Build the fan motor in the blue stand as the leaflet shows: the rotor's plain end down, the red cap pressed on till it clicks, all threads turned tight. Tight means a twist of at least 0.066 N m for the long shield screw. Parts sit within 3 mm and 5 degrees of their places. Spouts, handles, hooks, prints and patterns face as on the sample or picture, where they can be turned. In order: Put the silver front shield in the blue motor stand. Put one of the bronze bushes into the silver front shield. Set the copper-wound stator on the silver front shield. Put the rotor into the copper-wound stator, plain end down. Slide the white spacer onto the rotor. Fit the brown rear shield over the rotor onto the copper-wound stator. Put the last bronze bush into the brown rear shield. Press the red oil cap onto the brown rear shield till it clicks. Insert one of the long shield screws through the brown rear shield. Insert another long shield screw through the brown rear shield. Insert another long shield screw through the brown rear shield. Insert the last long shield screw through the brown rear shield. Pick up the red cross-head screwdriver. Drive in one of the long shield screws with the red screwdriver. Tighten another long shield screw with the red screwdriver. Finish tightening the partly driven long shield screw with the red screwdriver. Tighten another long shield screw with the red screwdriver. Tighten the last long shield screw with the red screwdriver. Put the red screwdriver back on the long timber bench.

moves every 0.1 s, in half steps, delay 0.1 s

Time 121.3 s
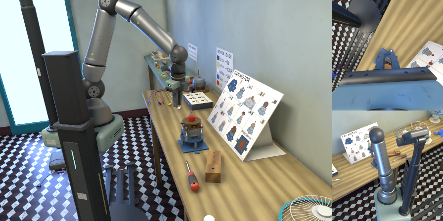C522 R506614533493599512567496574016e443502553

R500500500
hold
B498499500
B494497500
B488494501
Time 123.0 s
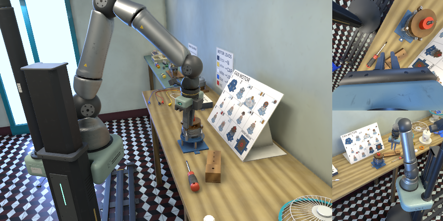C522 R515614471493599512566496575016e451502491

B435471503
B435472502
B436472502
B437472503
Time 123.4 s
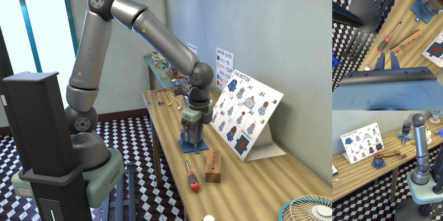C522 R519614441493599512565496575016e455502460

B438473503
B440474502
B444476502
B448478502
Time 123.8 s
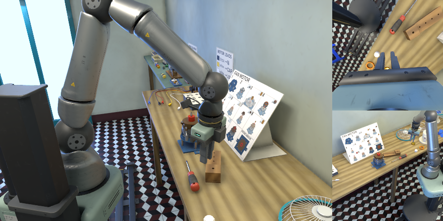C522 R523614413493599512565496576016e459502431

B452479502
B456481502
B461484502
B467486501
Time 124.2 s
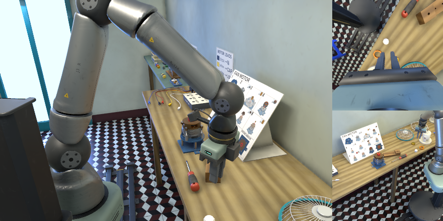C522 R526614392493599512564496576016e462502410

B473489501
B479491501
B485493501
B491497500
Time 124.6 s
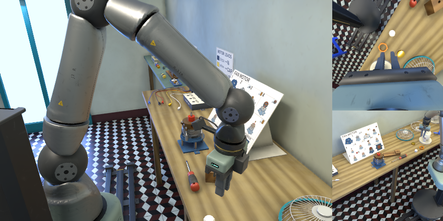C522 R528614382493599512564496577016e464502400

hold
hold
hold
hold
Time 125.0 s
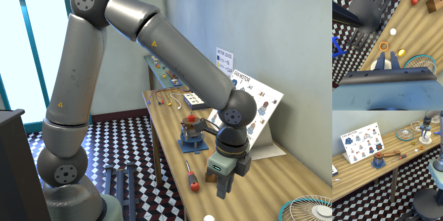C522 R528614382493599512564496577016e464502399

hold
R497506512503504505500
R493514525506510508506
R489524541511516513500
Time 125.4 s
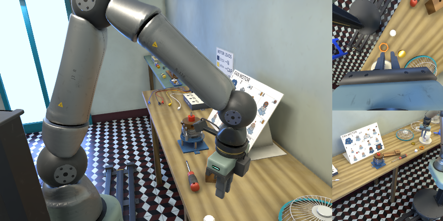C522 R527615384490598514567496574022e465502400

R484528552516520517503
R484530558518522517500
R484532560518524517504
R484532560519524515500
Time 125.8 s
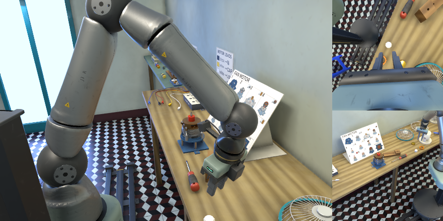C522 R523622396481594529579497561029e472506403

R485530562521524516504
R486530560523524514500
R486532560523524514504
R488530561522524512500
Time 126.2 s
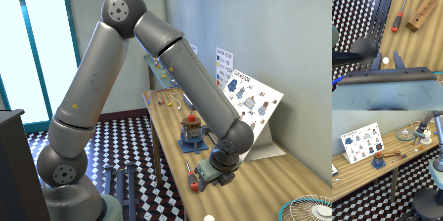C522 R520629410477585547589498546037e479510404

R488530561522524510504
R488528561524522511500
R488528561525524509504
R490530559525524507500
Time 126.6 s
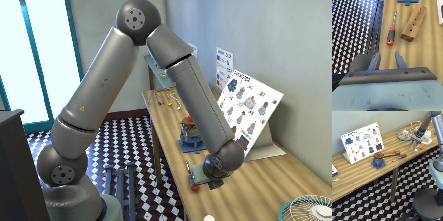C522 R518635424481574565596499529045e486515405

R489528557525524507500
R493524550521522506500
R493520542518518503503
R494516531514512502500
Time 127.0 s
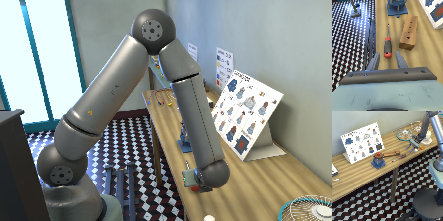C522 R515641435490561578599500513048e494520405

R496510522510508503500
R499506512
R499506504
hold
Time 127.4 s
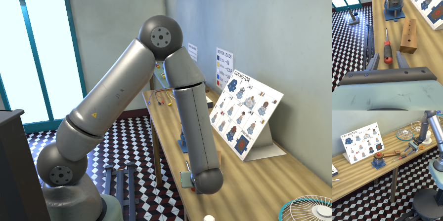C522 R515643438492558581600500509048e496523405

hold
hold
R500514506
R498528514
R497536518
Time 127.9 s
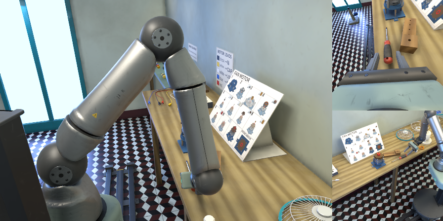C522 R515645439492558581600500509048e498525406

R498534516
R501528513
R500518508
R499508504
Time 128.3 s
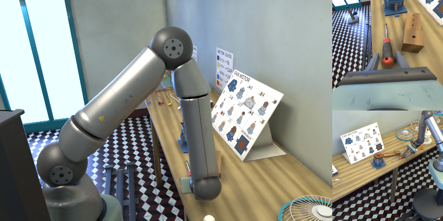C522 R515652442492558581600500509048e503530408

R499502502
hold
R500500500500500500460
R500500500500500500460
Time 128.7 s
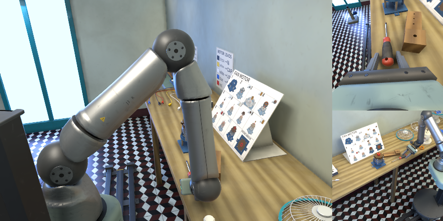C522 R515652442492558581600500509043e503531408

R500500500500500500460
R500500500500500500490
R500500500500500500490
R500500500500500500490
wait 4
R499482502498500499500
R499462502492498498500
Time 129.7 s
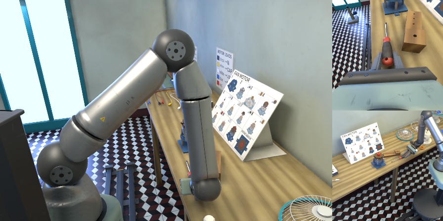C522 R515651443492558581600500509031e501529408

R497444505480496497500
R496436507471494499500
R494432509468492497500
R496432507466492495500
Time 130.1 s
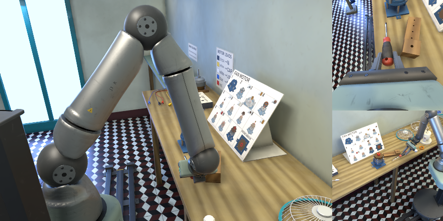C522 R514638444490573567599501514031e482513411

R495438509464494494500
R495444509464494494500
R498454508466492495500
R498460506466492495500
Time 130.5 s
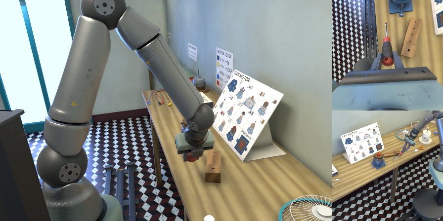C522 R513625446491589545598500519031e462503411

R496468507465494493500
R496472507465494493500
R498476506465494491500
R498476506465492491500
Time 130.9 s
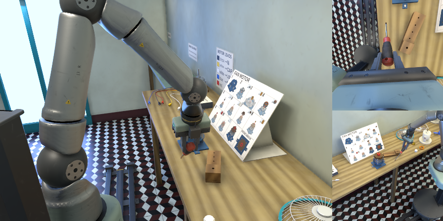C522 R512619447495598519597500524031e452501412

R498474506465492491500
R498474506465494491500
R498476506465494491500
R498476506465492491500
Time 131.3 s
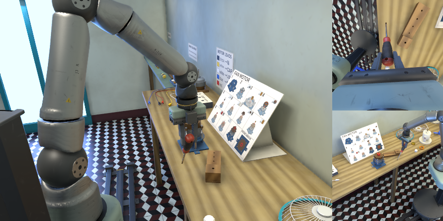C522 R512613448502600493596500530031e448501416

R498480506466492489500
R498486506466494489500
R498494508466494489500
R500502508466492487500
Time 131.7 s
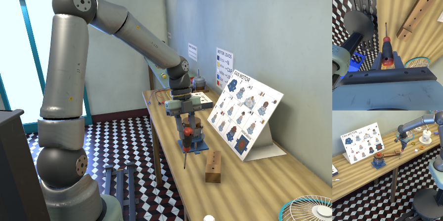C522 R512610450512594467594500535031e445503425

R500508508468492487500
R500512508468492487500
R500514506470494488500
R498514506474494489500
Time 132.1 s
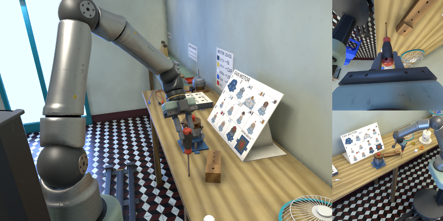C522 R512612451523581447592500540031e442509438

R499514504482494491500
R499512504489496495500
R499514502494500498500
R500516500
